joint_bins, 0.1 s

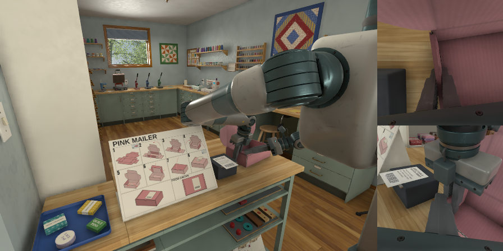R joints 17 43 -56 120 -155 22 14, 514 -30 92, 54 77 -34, 82 -57 -1, 0. L joints 69 13 -98 95 -125 82 102, 578 -7 23, 21 6 -98, 25 -97 -1, 9. Torso joints 814. Base. Camera -245 599 544, 89 -34 -30, -37 -93 -1

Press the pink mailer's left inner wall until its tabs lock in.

127 127 129 127 129 127 126 0 128 128 128 128 128 128 128 15 128 128 128 128
